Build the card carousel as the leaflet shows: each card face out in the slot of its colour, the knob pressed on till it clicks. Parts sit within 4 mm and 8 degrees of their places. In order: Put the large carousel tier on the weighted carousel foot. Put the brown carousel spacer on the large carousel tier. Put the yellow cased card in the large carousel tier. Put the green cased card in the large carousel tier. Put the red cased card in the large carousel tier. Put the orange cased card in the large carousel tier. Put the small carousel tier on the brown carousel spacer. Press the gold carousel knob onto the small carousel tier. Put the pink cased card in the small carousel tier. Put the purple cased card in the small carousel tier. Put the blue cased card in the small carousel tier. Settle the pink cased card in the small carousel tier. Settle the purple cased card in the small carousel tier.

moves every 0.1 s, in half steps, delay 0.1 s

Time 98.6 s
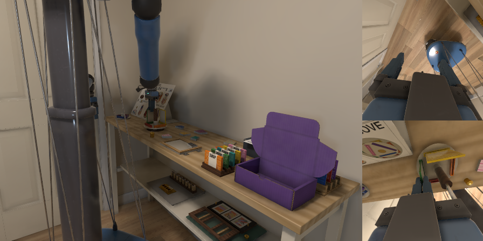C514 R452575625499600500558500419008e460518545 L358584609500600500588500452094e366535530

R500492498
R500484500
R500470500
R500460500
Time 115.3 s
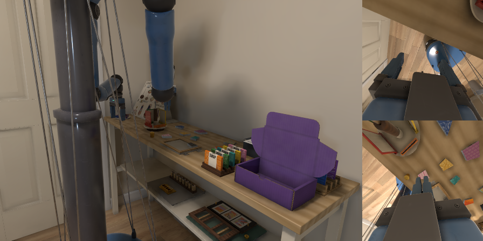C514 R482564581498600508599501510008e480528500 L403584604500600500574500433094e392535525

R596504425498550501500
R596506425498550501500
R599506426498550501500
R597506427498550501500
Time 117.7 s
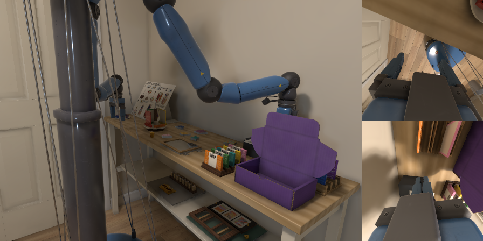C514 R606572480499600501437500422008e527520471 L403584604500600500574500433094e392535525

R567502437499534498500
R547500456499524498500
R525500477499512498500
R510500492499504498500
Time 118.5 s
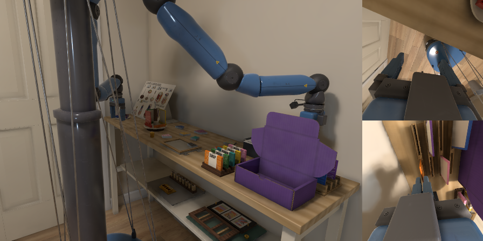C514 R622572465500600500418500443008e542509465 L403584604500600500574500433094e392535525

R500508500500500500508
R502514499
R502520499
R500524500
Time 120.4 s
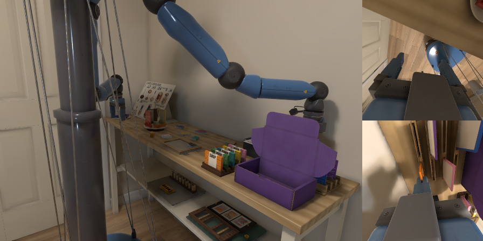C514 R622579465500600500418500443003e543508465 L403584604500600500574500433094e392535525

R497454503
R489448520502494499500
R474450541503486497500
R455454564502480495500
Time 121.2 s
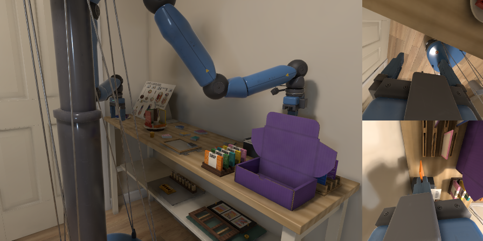C514 R609559483506600502432506427003e529519472 L403584604500600500574500433094e392535525

R424486588502470495500
R420492588500470496500
R417498587500470496500
R416502585500470496500
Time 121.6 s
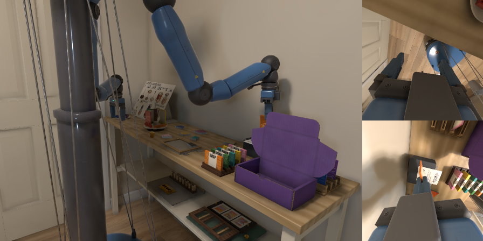C514 R592555503510599505451509413003e516526477 L403584604500600500574500433094e392535525

R416504583498470496500
R415506581498472496500
R412508580499472498500
R411510578497472499500
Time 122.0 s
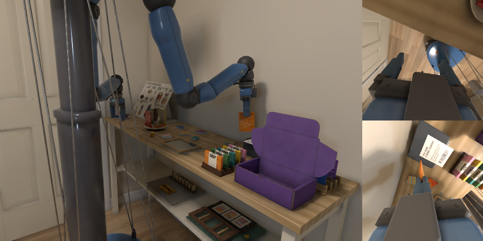C514 R574556521512599506472509405003e503530480 L403584604500600500574500433094e392535525

R411512578497474499500
R411512577497474499500
R411512577496474502500
R411514577496476502500
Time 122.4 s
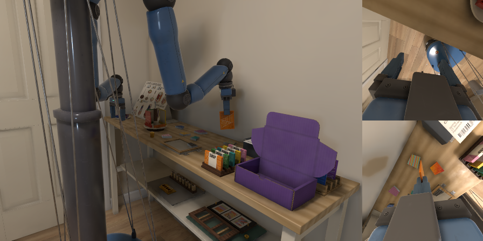C514 R554559539513599506492507401003e495532482 L403584604500600500574500433094e392535525

R410514575498476501500
R409514573497476503500
R407514574497476503500
R405512574497476503500
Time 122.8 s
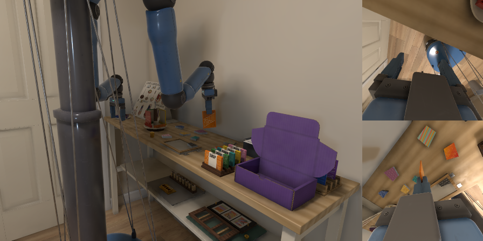C514 R534562555511599505511504401003e491531487 L403584604500600500574500433094e392535525

R405512574497476503500
R407512574497478503500
R407512572497478503500
R404510571498478505500
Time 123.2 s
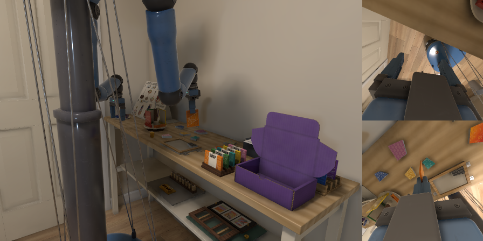C514 R513565571508600504528501404003e487529495 L403584604500600500574500433094e392535525

R404508571496478506500
R404506571496478506500
R404506571498480505500
R405504568498482505500
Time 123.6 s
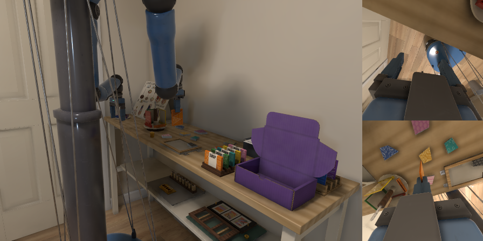C514 R491567587504600501544499410003e482524508 L403584604500600500574500433094e391535525

R408502565498482505500
R423502554500484504500
R443500541500488504500
R469502524
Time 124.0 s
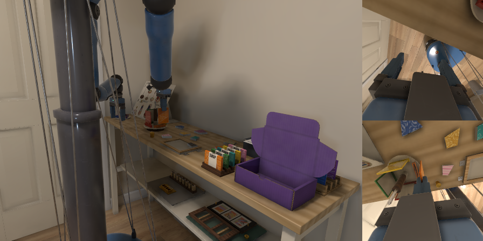C514 R471568601501600500556499417003e475515521 L403584604500600500574500433094e391535525

R489504509501498502500
hold
R500500500
hold
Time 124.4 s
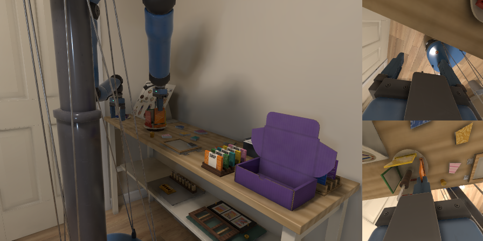C514 R467569604500600500559500419003e474512525 L403584604500600500574500433094e391535525

hold
R500506500
R502514499
R501516497500502500500
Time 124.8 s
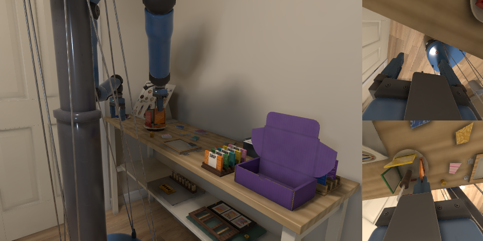C514 R467569604500600500559500419003e474512525 L403584604500600500574500433094e392535525

R501518497
R500518500
R500514500
R500506500
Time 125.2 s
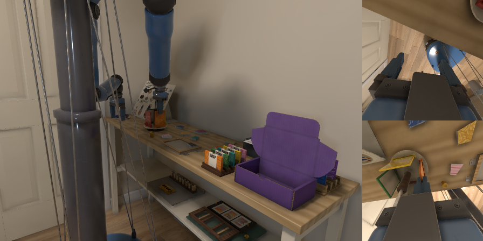C514 R467574604500600500558500418003e474513524 L403584604500600500574500433094e392535525

R500502500
hold
hold
R500498500500500500510
R500500500500500500506
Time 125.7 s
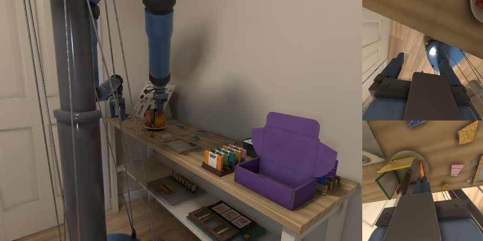C514 R467575604500600500558500418003e474512525 L403584604500600500574500433094e392535525

hold
hold
R499498498
R499492498
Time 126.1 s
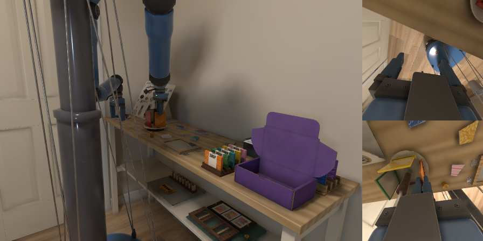C514 R467575604500600500558500418008e474512525 L403584604500600500574500433094e392535525

R500482500
R500470500
R500462500
R500474500
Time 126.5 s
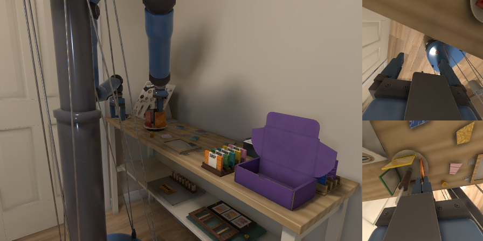C514 R467570604500600500558500418008e474513524 L403584604500600500574500433094e392535525

hold
hold
hold
hold
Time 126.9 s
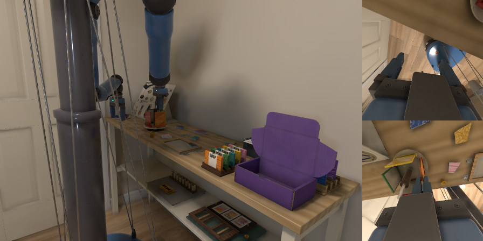C514 R467568604500600500558500418008e474512525 L403584604500600500574500433094e392535525

hold
R499498498
R504498498 L498500510500500500460
R511498500 L495500528500498500460
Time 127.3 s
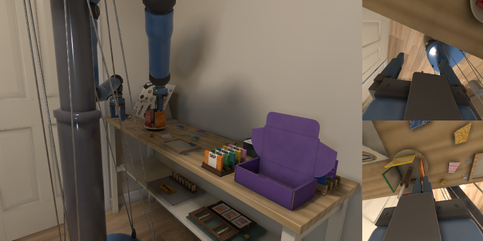C514 R467567604500600500558500418008e474512525 L403584604500600500574500433094e392535525

R527496502502496499500 L494502557504494498460
R545492503503490501500 L491506586505490496500
R565496501502486504500 L486506606508482492460
R580508495501482502500 L486506610513476490474
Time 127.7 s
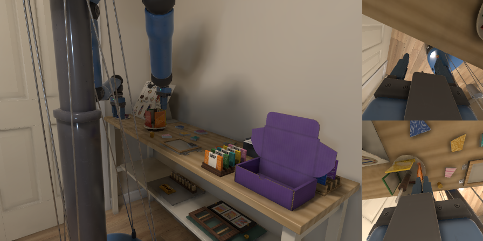C514 R475566604499600501562502422008e476513524 L401585619503600502578499437061e393534536

R586518488500480500500 L486506610518472490500
R583520485499482498500 L486504610520468491500
R567516489498486496500 L486504610522468491500
R545510494498492496500 L484504611522468491500
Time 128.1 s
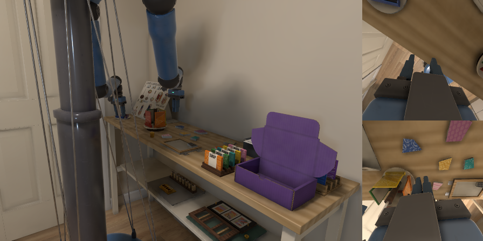C514 R493570602499600501572501431008e484514522 L397586644508598516590500456042e392532552

R523502497 L482504612523470493500
R508500499 L481504614521472493500
L482502612519474494500
L482500607518478497500
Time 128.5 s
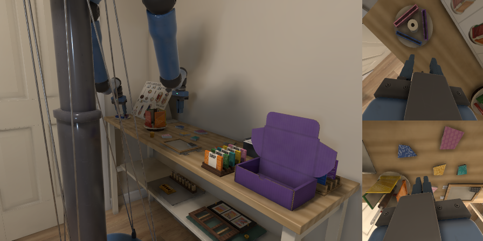C514 R498571601500600500574500432008e487514522 L393587669508594533597500477042e391526568

L483500594514482498500
R500498500 L486502575511488500500
L491502551507492501500
L496502526504496500500
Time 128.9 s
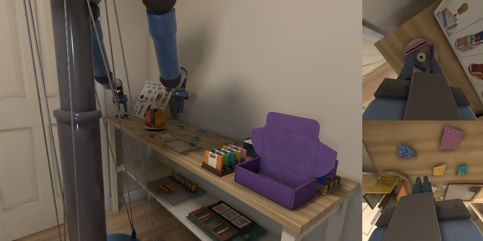C514 R498571602500600500574500432008e487514522 L390588688505591542599500489042e390516584

L499502509
hold
L500498500
hold
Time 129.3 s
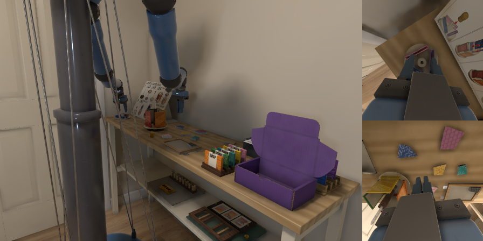C514 R498571601500600500574500432008e487514522 L390588690504590543600500490042e390513588

hold
hold
hold
L502498499
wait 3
L499510498500498500500
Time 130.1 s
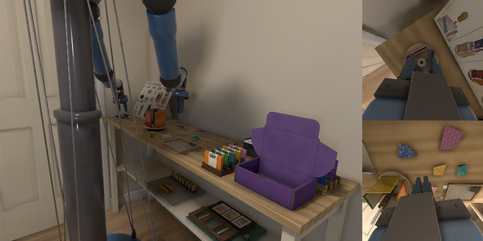C514 R498571601500600500574500432008e487514522 L390588690504590543600500490042e390514588

L499522498
L499524498
L500520500
L500512500
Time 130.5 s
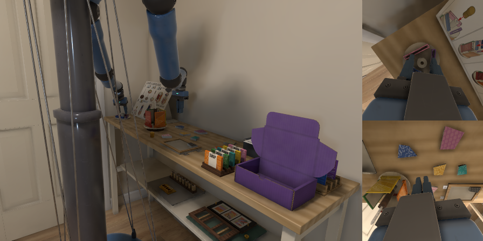C514 R498571602500600500574500432008e487514522 L390593690504590543600500491042e390512589

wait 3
L499500498500500500460
L500500500500500500460
L500500500500500500460
hold
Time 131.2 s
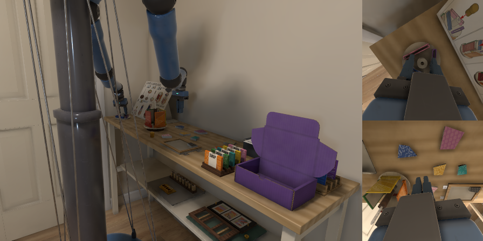C514 R498571601500600500574500432008e487514522 L390594690504590543600500491042e390512590

L499500498500500500464
hold
L500492500
L500482500
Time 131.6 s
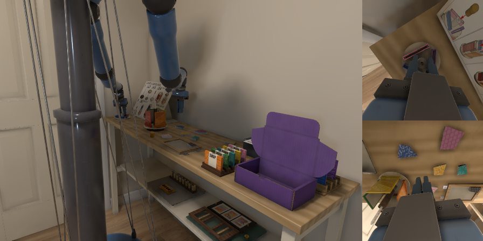C514 R498571602500600500574500432008e487514522 L390594690504590543600500491025e390512590

L505472496
L511466489500502500500
L528460473500504500500
L550454453500506500500
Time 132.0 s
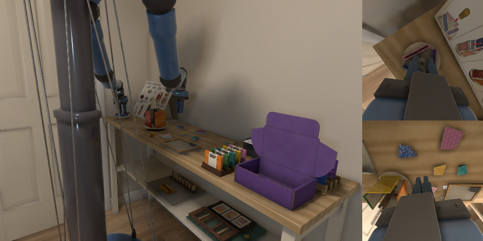C514 R498571602500600500574500432008e487514522 L391589689504590543600500490025e390515586

L565450438500508500500
L571444431499510498500
L574440428499512498500
L575440430499512498500
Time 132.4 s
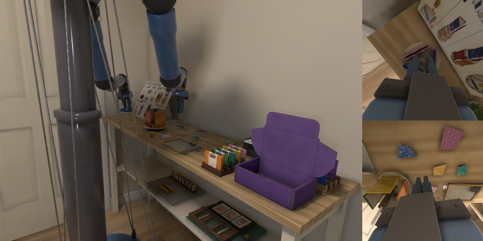C514 R498571602500600500574500432008e487514522 L404577676507590543599500485025e395524571

L572440429497514499500
L572440429497514499500
L574440428499514498500
L573440426500514500500
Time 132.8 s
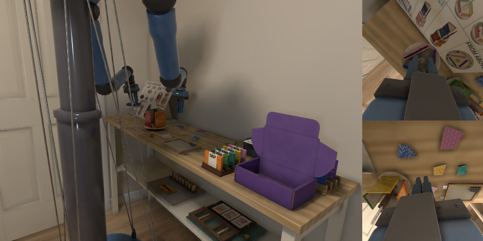C514 R498571602500600500574500432008e487514522 L420564661511590541597499475025e398529560

L572442424500516500500
L574446423500516500500
L575452421500516500500
L576458418500518500500
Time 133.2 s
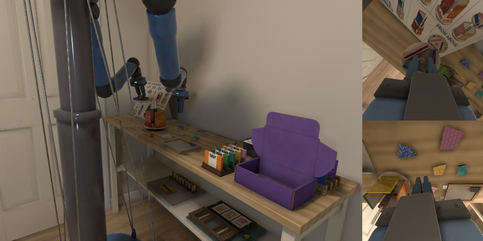C514 R498571601500600500574500432008e487514522 L436551644516590540593499464025e401531552

L575470416500518500500
L575480416500516500500
L568492424500514500500
L553502441500510500500
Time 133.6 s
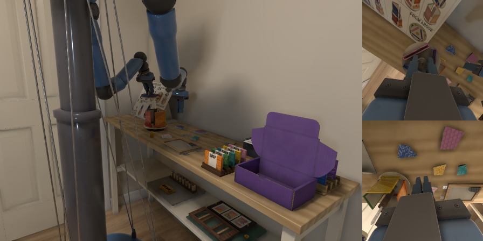C514 R498571602500600500574500432008e487514522 L452544625520590538588500453025e403533546

L536508461499506498500
L518508481
L505506496
L500504500
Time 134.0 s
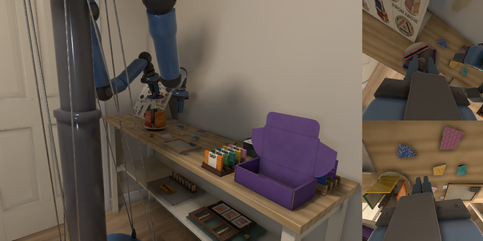C514 R498571601500600500574500432008e487514522 L461545616523590537586500449025e403533542

hold
hold
hold
L499504498
L498512496
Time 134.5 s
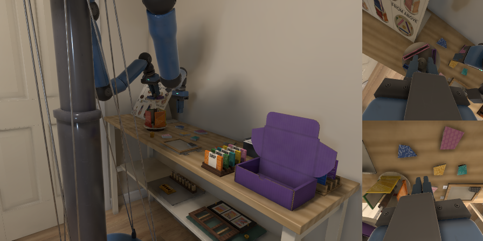C514 R498571601500600500574500432008e487514522 L461546616523590537586500448025e402533542

L499516498
L500518500
L500526500501500502500
L500536500
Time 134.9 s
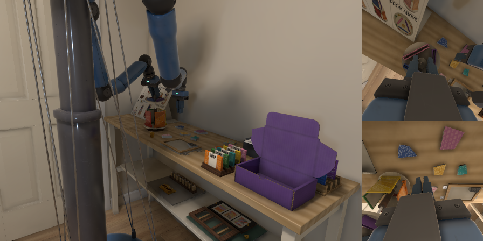C514 R498571602500600500574500432008e487514522 L460549616523590537586500448025e401534540

L500540500
L500538500
L500528500
L500516500
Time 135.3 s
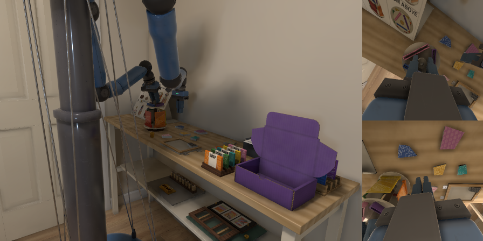C514 R498571601500600500574500432008e487514522 L460558616522590537586501448025e399534537

L500508500
hold
hold
R500500500500500500535 L500500500500500500511
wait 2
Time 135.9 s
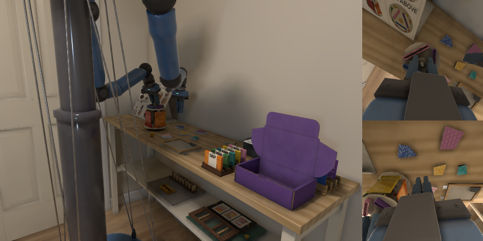C514 R498571601500600500574500432008e487514522 L460560616522590537586500448025e398534537

hold
hold
hold
hold
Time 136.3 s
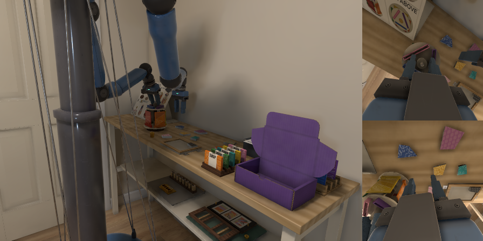C514 R498571602500600500574500432043e487514522 L460560616522590537586500448036e398534537

hold
L499498498
L499494498
L498488496
L498476494
R497500497 L495470493
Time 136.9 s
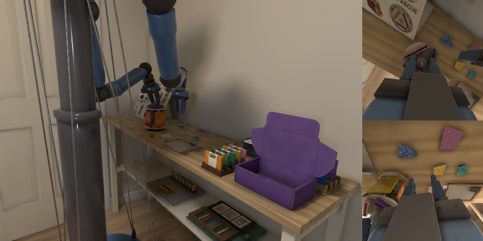C514 R498571601500600500574500432043e487514522 L460559615522590537586500448036e398534537

R484506487500496500500 L488472492500504500500
R465516473500490500500 L477480492498508501500
R439524454500478500500 L450496490495518504500
R420530438500464500500 L426512490492530506500
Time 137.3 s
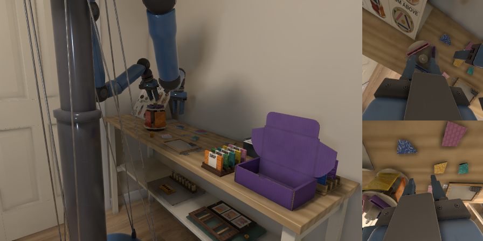C514 R494573599500600500576500435043e485517519 L457554614523590536584500446036e398534536

R410532431500456500500 L409536495490536508500
R409534432498452501500 L402556498489536511500
R414538434498452501500 L405562501491530510500
R422542437500456500500 L413558504494522507500
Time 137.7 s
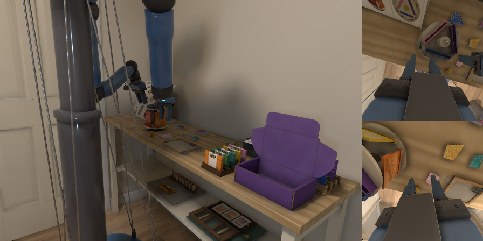C514 R475580584500600500593500463043e477526505 L438561613525594523568500426036e393535531

R438542450500466500500 L434544502496512506500
R455536465501478502500 L459524500
R474526480501488502500 L483508501501502502500
R490514491 L496502500
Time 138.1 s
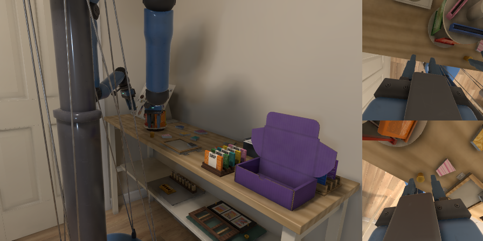C514 R460589573500600500599500488043e474530494 L423571613524595518559500420036e392535527

R497506497498498501500
R500502500
hold
hold
